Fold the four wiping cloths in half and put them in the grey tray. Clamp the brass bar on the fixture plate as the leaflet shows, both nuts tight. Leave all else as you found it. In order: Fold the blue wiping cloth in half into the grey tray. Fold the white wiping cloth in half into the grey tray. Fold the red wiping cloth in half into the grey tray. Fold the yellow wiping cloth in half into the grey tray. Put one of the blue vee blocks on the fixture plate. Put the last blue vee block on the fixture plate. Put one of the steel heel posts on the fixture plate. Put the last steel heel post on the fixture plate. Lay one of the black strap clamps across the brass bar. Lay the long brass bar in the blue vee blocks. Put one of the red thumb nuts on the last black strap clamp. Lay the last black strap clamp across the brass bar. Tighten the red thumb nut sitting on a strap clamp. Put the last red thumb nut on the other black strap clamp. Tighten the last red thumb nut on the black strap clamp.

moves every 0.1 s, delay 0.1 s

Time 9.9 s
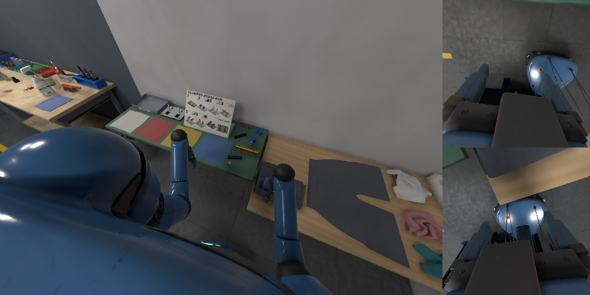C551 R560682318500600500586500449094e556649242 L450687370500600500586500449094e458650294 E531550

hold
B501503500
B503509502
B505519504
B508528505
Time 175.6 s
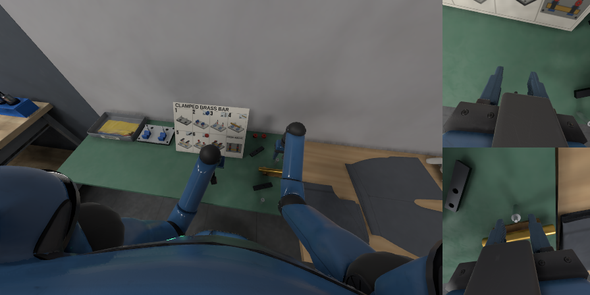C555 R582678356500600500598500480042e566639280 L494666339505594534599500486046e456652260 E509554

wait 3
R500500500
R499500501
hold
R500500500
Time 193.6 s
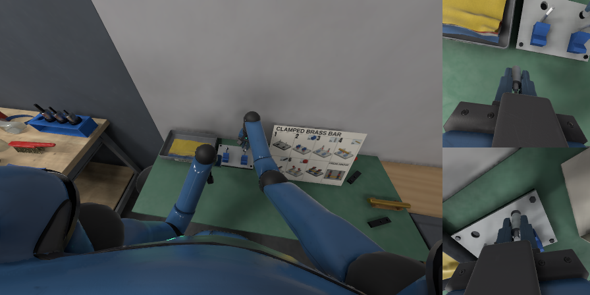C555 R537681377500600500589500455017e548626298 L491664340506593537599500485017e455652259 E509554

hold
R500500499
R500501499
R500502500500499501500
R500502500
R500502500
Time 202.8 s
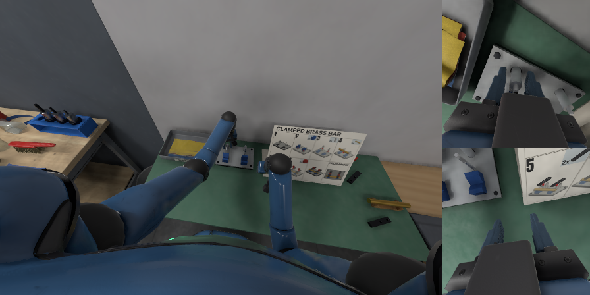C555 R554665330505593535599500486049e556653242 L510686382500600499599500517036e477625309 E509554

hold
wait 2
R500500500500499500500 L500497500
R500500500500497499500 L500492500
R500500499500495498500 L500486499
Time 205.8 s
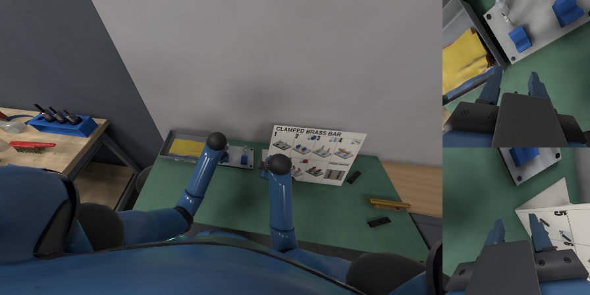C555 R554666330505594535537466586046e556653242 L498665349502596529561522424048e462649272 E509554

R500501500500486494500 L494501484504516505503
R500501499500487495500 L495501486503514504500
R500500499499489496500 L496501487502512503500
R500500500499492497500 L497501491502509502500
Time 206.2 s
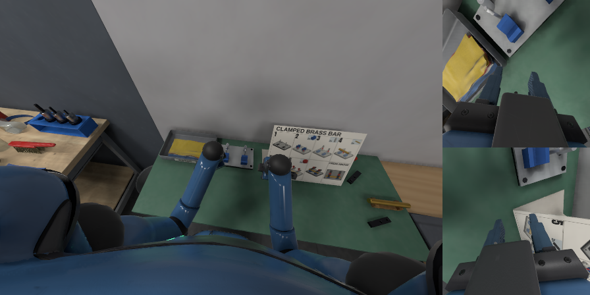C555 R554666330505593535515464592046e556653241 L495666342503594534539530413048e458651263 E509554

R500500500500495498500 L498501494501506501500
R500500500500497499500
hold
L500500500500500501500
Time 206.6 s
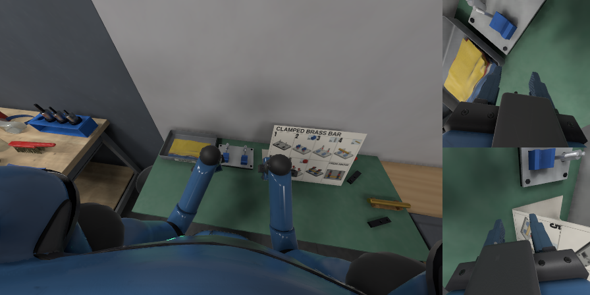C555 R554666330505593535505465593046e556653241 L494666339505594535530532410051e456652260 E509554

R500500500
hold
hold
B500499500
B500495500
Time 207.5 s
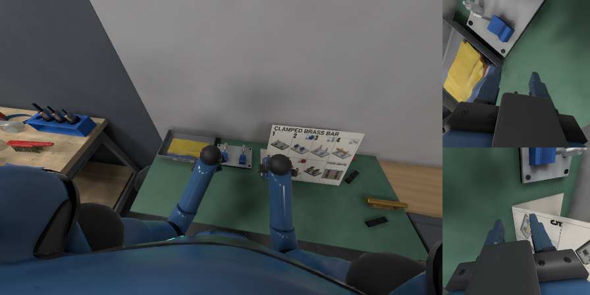C555 R554666330505594535505465593046e557653241 L495666339505594535530532410051e457652260 E509554

B497469500
B496464500
B496460500
B496457500
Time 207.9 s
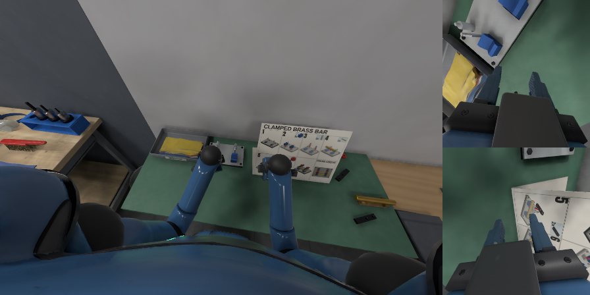C555 R554666330505594535505465593046e556653241 L495666339504594535530532410051e457652260 E509554

B495454500
B495450499
B495447499
B495445500
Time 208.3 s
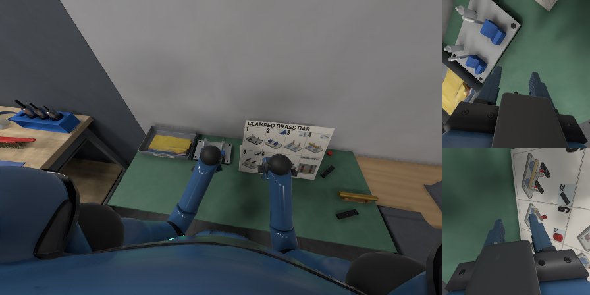C555 R554666330505594535505465593046e556653241 L495666339504594535530532410051e457652260 E509554

B494444500
B494442500
B494441500
B494441500
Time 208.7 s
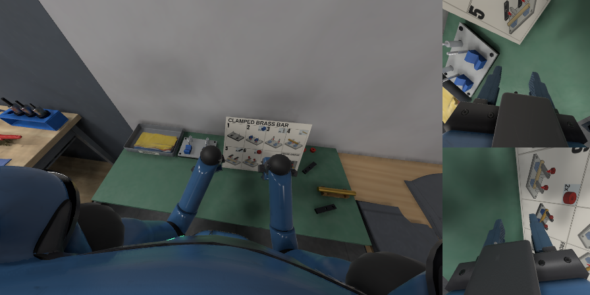C555 R554666330505594535505465593046e556653241 L494666339504594535530532410051e456652260 E509554

B494442499
B495442499
B495443500
B495445500
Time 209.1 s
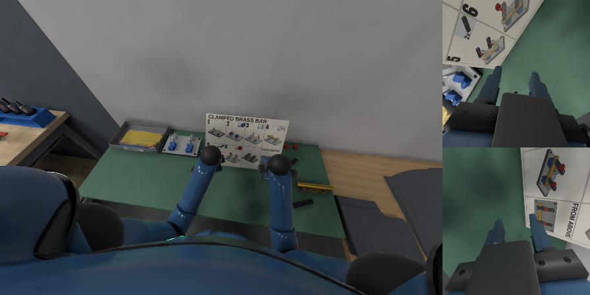C555 R554666330505594535505465593046e556653241 L494666339504594535529532410051e456652260 E509554

B495447500
B495450500
B495453500
B496457500
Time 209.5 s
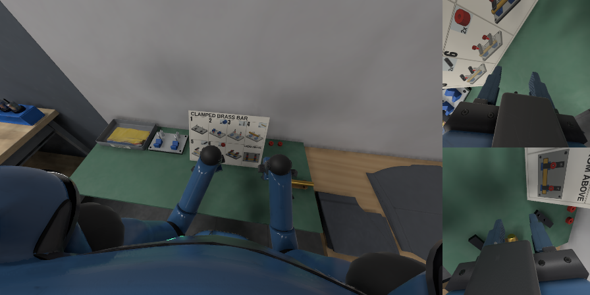C555 R554666330505594535505465593046e555653241 L494666339504594535529532410051e456652260 E509554

B496461500
B496465499
B497469499
B498474500
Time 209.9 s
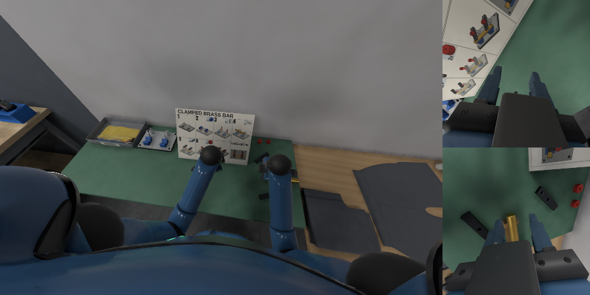C555 R554666330505594535505465593046e555653241 L494666339504594535529532410051e456652260 E509554

B498479500
B498485500
B499490500
hold
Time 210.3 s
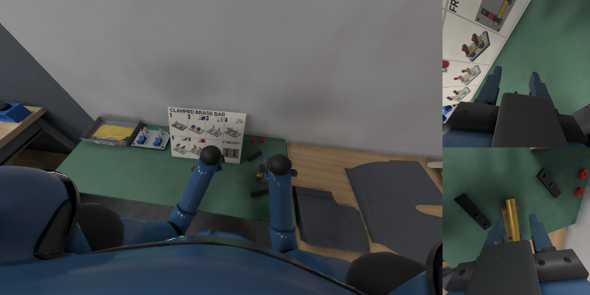C555 R553666330505594535505465593046e555653241 L494666339504594535529532410051e455652260 E509554

hold
hold
hold
hold
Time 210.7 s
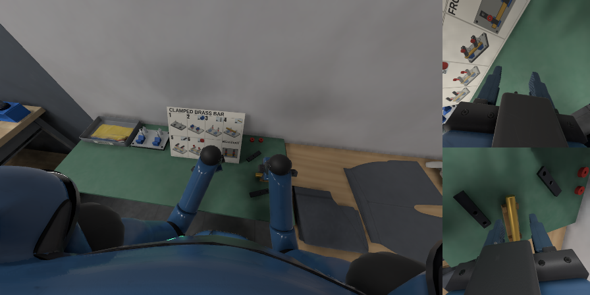C555 R554666330505594535505465593046e556653241 L495666339504594535530532410051e456652260 E509554

hold
R501500503499498500500
R500501508498496499500
R500503516497494498500
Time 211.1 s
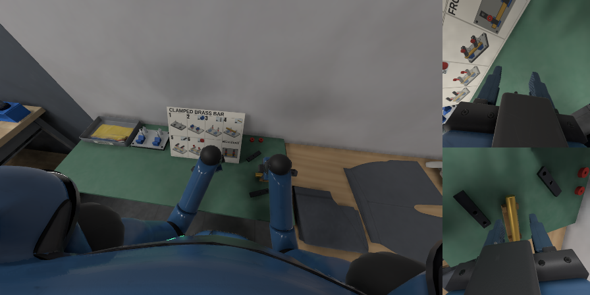C555 R554666331504594535504465594046e555653242 L494666339504594535529532410051e456652260 E509554

R500504522496491498500
R501504527495488498500
R502505530494486497500
R502505531493486497500
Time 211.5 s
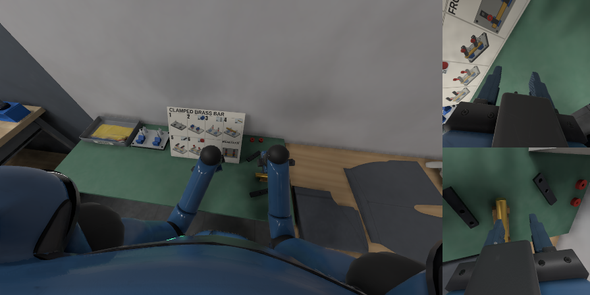C555 R554668339503596529490471595046e556651253 L494666339504594535530532410051e456652260 E509554

R502505531493486497500
R501506530493486498500
R501507529494486498500
R500508527494487498500
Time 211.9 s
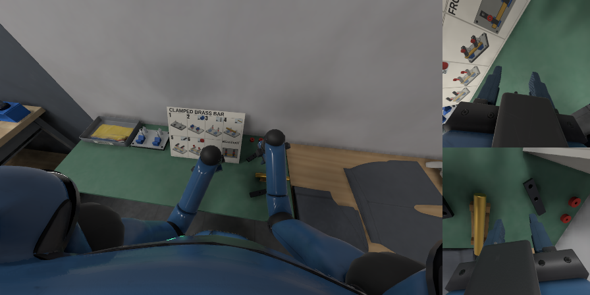C555 R555671353502598519468483593046e555646269 L494666339504594535530532410051e456652260 E509554

R499510525493488499500
R498512522493489500500
R498514520493490500500
R498515516494491500500
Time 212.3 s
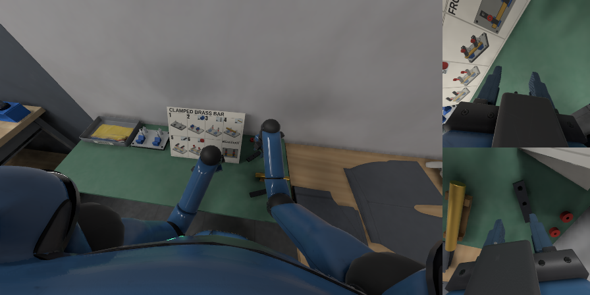C555 R554676364501600508451493587046e555639283 L494666339504594535530532410051e456652260 E509554

R498515512496493500500
R499514507497496500500
R499512504499498500500
R500509501
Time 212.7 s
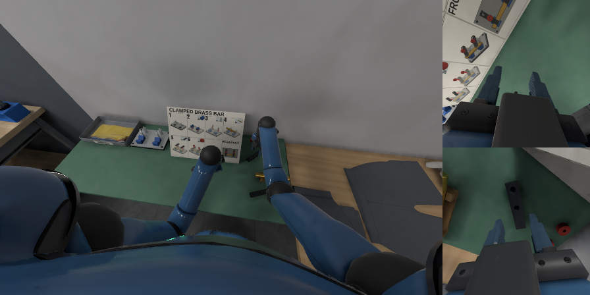C555 R554682370500600500442500582046e555633290 L494666339504594535530532410051e456652260 E509554

R500506500
hold
hold
hold
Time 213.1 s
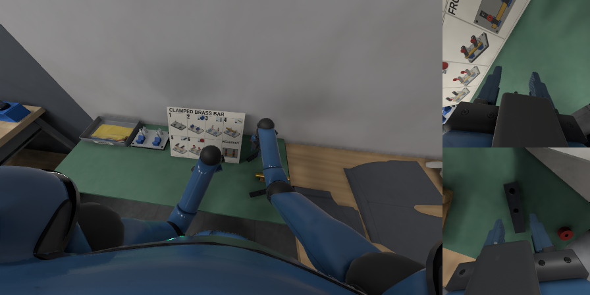C555 R554685370500600500441500581046e555633291 L494666339504594535530532410051e456652260 E509554

R500501500
R500503500
R500506500
R500508500
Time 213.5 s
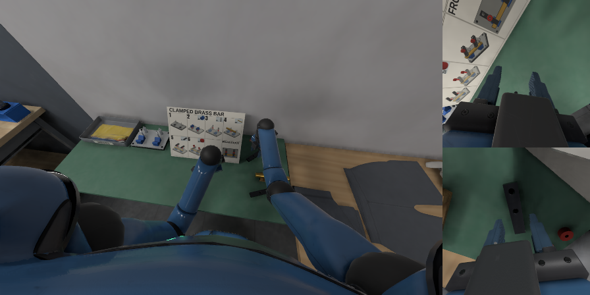C555 R554686370500600500442500581046e555633290 L494666339504594535530532410051e456652260 E509554

R500509500
R499509500
R499510500
R500509500
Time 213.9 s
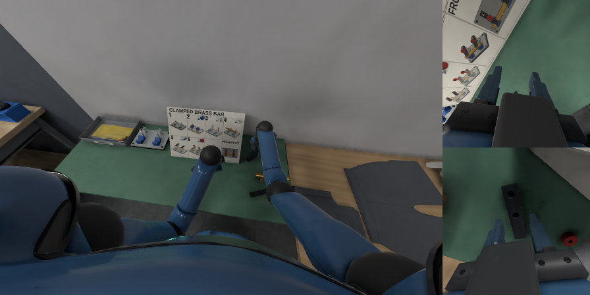C555 R553691370500600500442500581046e555633290 L494666339504594535530532410051e456652260 E509554

R500506500
R500504500
hold
hold
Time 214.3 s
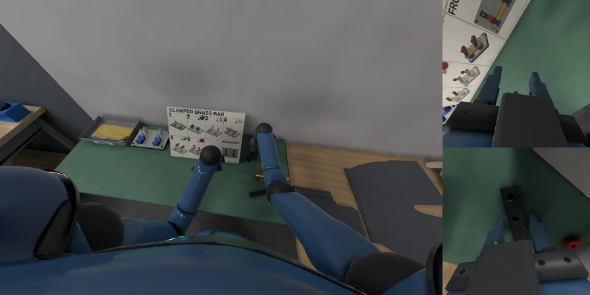C555 R553693371500600500442500581046e555633291 L494666339504594535530532410051e456652260 E509554

R500499500500500500460
R500499500500500500460
R500500500500500500460
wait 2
R500499500500500500465
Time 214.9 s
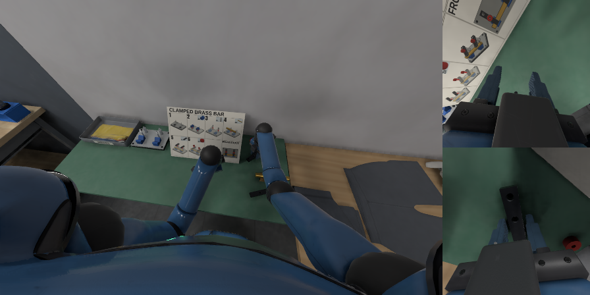C555 R553693371500600500442500581027e555633291 L494666339504594535530532410051e456652260 E509554

hold
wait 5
R501496500
R501492499
R502486499
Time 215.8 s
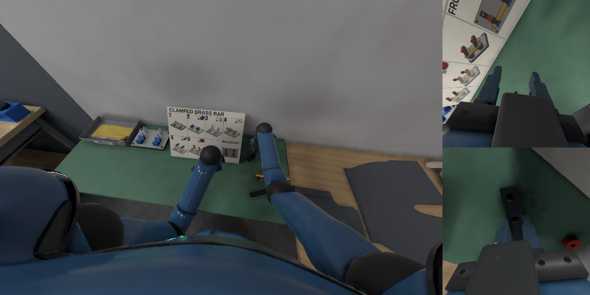C555 R554693371500600500442500581023e555633291 L494666339504594535530532410051e456652260 E509554

R504481499
R507477498500502501500 L502500499
R510476496501504501500 L504500499500501500500
R515478494502508500500 L508500500499502501500
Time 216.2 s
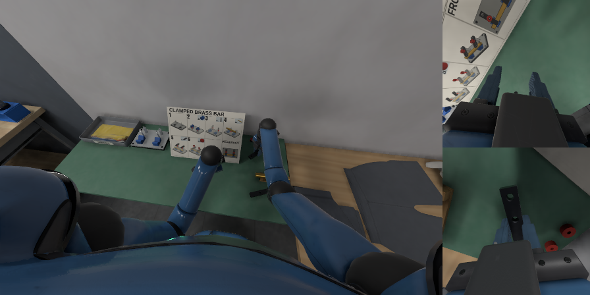C555 R556684370499600501443499582023e556633290 L495666339504594535529532410051e456652260 E509554

R520482493503511500500 L512500500499502501500
R524485492504514501500 L515500499499503501500
R527486490504517501500 L517501499498503501500
R528487489505518501500 L517501499498503501500
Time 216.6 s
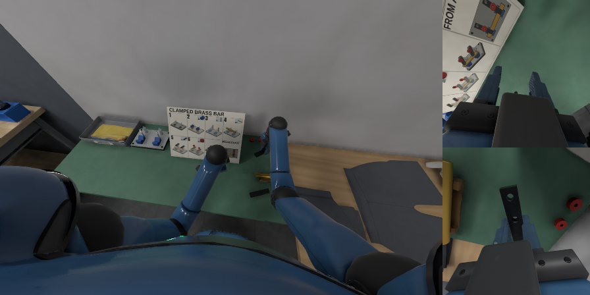C555 R565677367499600506459494591023e559636286 L501667339504594533525531408051e458652262 E509554

R528487490505517501500 L518501499498503501500
R527488489505517500500 L518501499498504501500
R527488489504518501500 L518501499499504501500
R526490488504518502500 L519501498498503501500
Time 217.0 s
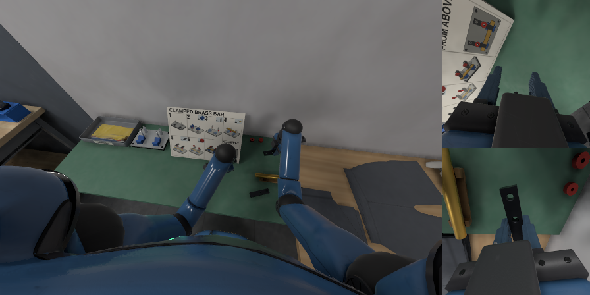C555 R577672362501599514485486598023e564640280 L508667339504595530520529406051e462650266 E509554

R525492487504517502500 L522501498497504501500
R524494486503517502500 L524502498497504501500
R524496485503517503500 L526502497497504501500
R523497485503517504500 L526501496497504501500
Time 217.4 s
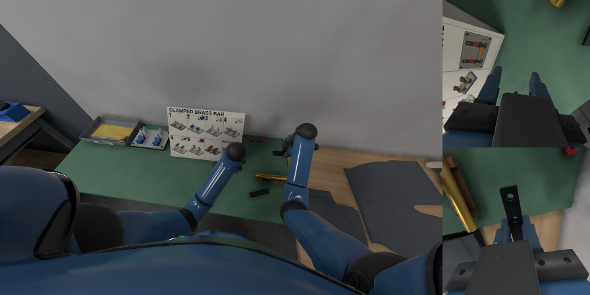C555 R589669357502598519512481597023e567642275 L518668338504597526514525404051e468649270 E509554

R523497484503518504500 L527501496497505501500
R523497484503518504500 L527501497497505501500
R523497484503517504500 L526501497496504501500
R523497484503517503500 L526502496496504501500
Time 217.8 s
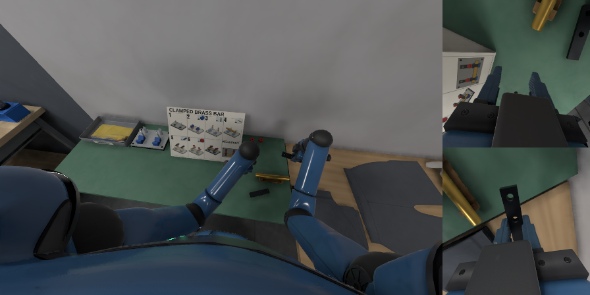C555 R599668350501597524539478589023e570644270 L530669337503598521507520402051e475646274 E509554

R523497485503518503500 L527502497497504501500
R523498485502518504500 L527501497497504501500
R522497484503517504500 L526501497497504501500
R520497485503517504500 L525502497497504501500
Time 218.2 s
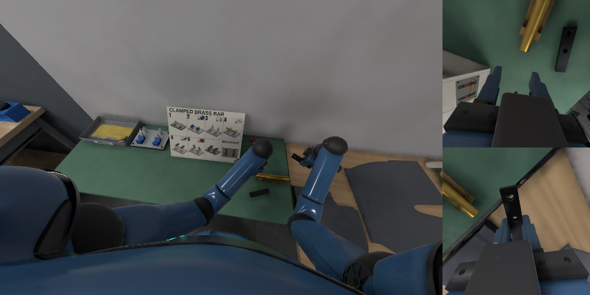C555 R609667343503596527563477574023e573646265 L542670335502599515501515401051e483642278 E509554

R518497485503517504500 L524502497496504501500
R514498486502517505500 L522503497496504500500
R511499487502517505500 L521504497497503500500
R509499487503517505500 L521504497497502500500
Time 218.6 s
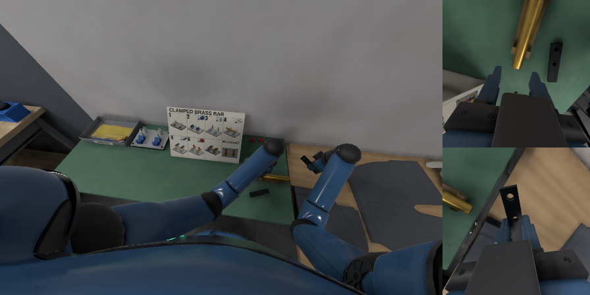C555 R616666337503595530581480554023e574647261 L552671334501600510495510401051e490637281 E509554

R507499487503517505500 L520504497497502500500
R507499487503517505500 L520504497497503500500
R508498487503517506500 L520504498497503501500
R507498487502517506500 L519505498497502501500
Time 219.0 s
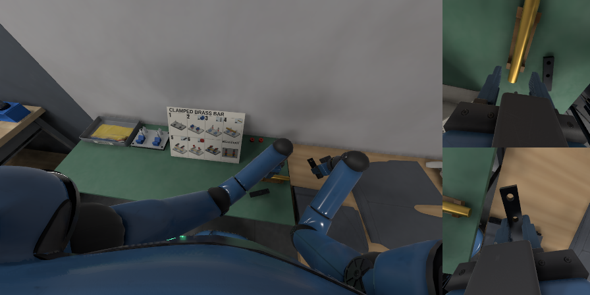C555 R620666331504594533594485530023e574648257 L562674333501600505491505401051e497632284 E509554

R506499488502517506500 L518506498497502500500
R505500490502517506500 L515507498498502500500
R504499493502517505500 L511508499498501500500
R502498496502515505500 L506509499
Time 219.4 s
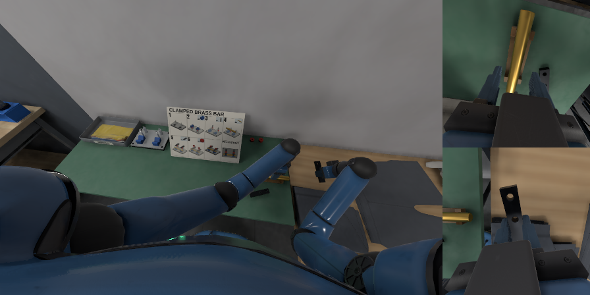C555 R623666327505594535600494504023e574649253 L569677332500600501488501401051e503625286 E509554

R501499498501512505500 L502509500
R500499499501509503500 L500507499
R500499499500506502500 L500504500
L500502500
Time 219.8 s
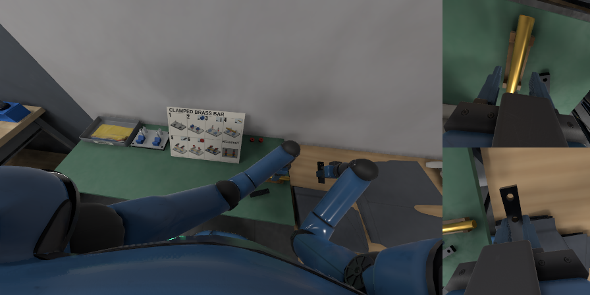C555 R623666326505593536599499487023e573649252 L570680332500600500488500401051e504624287 E509554

hold
hold
R499499500501500500500
L499500499500501500500
L499501499
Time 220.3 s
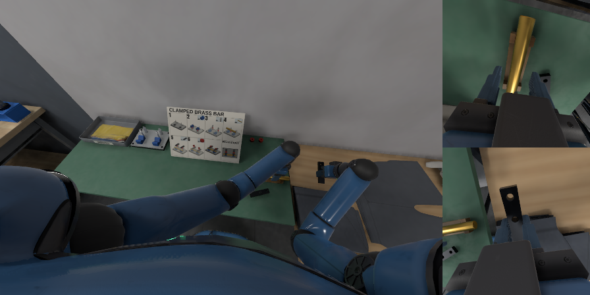C555 R623666326505593536599500486023e573649252 L570681332500600500488500401051e504624287 E509554

L500502500
L500505500
L500507500
L500510500
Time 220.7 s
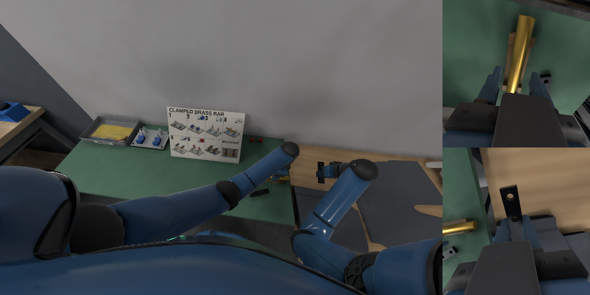C555 R623666326505593536599500486023e573649252 L570683332500600500487500401051e504624287 E509554

L499511500
L499510499
L499510499
L500509500
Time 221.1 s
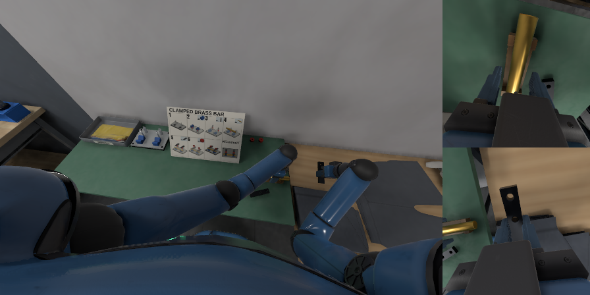C555 R623666326505593536599500486023e573649252 L570687332500600500487500401051e504624287 E509554

L500506500
L500503500
hold
hold
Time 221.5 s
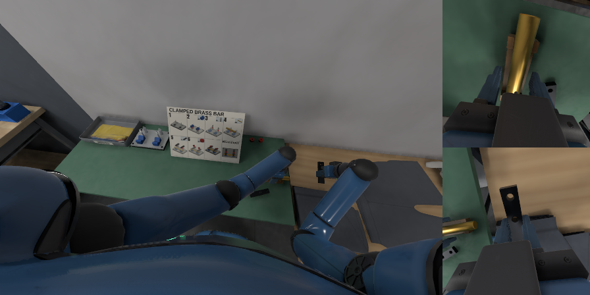C555 R623666326505593536599500486023e573649252 L570690332500600500487500401051e505624287 E509554

L500499499500500499460
L500500499500500499460
L499500500500500500460
hold
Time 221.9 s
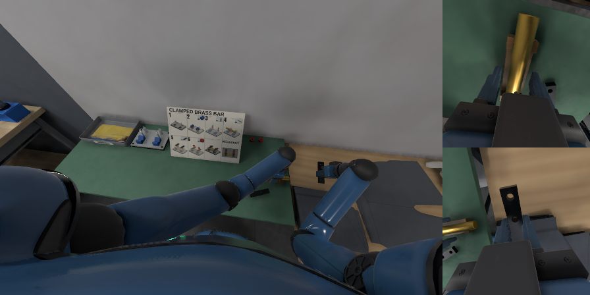C555 R623666326505593536599500486023e573649252 L570690332501600500487500401047e504624287 E509554

L500499500500500500460
hold
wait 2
L500497499
L500494499
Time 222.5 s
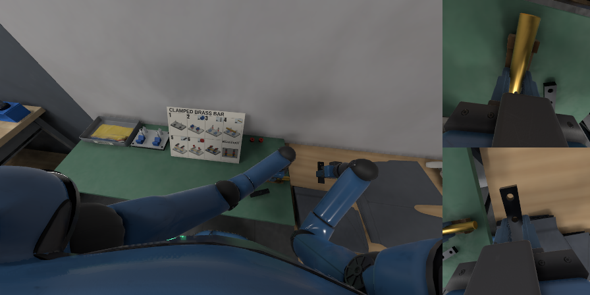C555 R623666326505593536599500486023e573649252 L570690332500600500487500401024e504624287 E509554

L500489500
R500498499 L500484500
L500480500
L500476500
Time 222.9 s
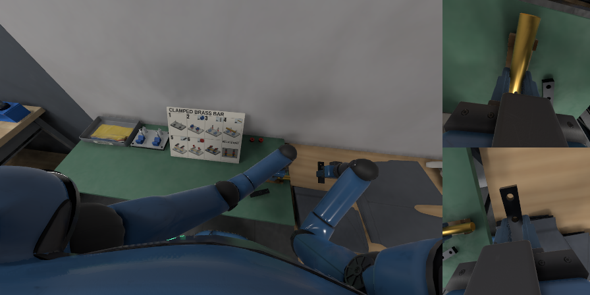C555 R623666326505593536599500486023e573649252 L570686332500600500487500401024e504624287 E509554

L497477500501500500500
L492481500
L485485500502501500500
L479486501503501499500
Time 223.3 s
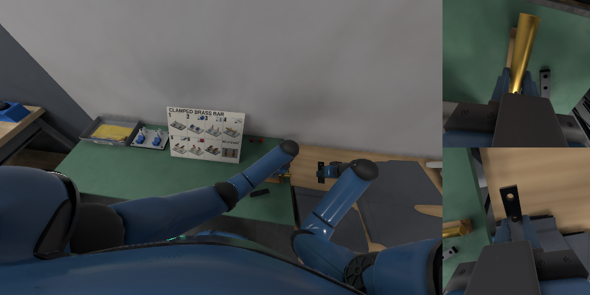C555 R623666326505593536599500486023e573649252 L568678332500600501487501401024e503626286 E509554

L473489501504500499500
L470490502505500500500
L469491502505500500500
L469490502505500500500
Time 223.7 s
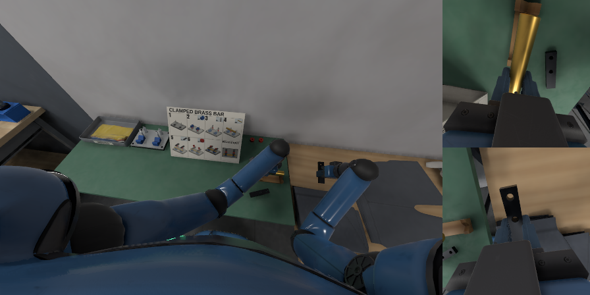C555 R623666326505593536599500486023e573649252 L556674333502600508486508401024e494634282 E509554

L469491501505501500500
L469492502505501499500
L469493502504500499500
L469493502504500500500
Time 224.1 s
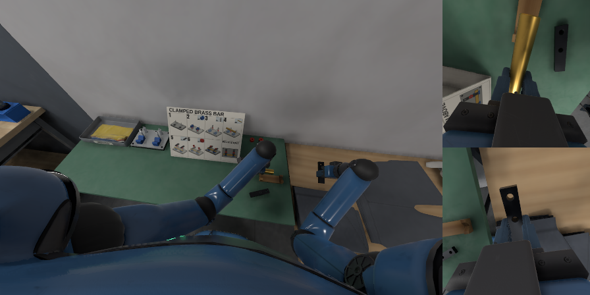C555 R623666326505593536599500486023e573649252 L543671334503599515485515402024e485641278 E509554

L468495501505500500500
L468496501505500500500
L469496501504500500500
L469496502504500499500
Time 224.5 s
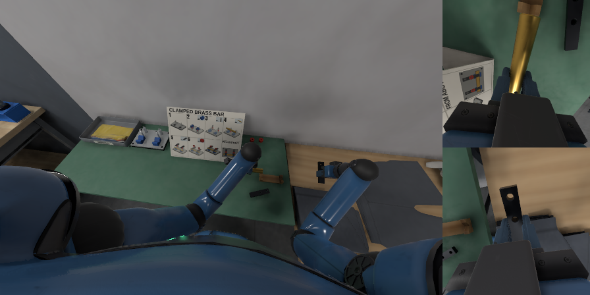C555 R623666326505593536599500486023e573649252 L529670335503598521485522403024e475646273 E509554

L468497501504500499500
L469497501505500500500
L472496501504500500500
L476496500503499500500
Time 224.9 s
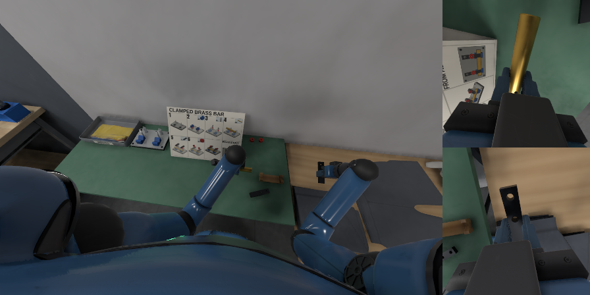C555 R623666326505593536599500486023e573649252 L515669336504596527485528405024e466649267 E509554

L483497500503499500500
L490497500
L495497500
hold
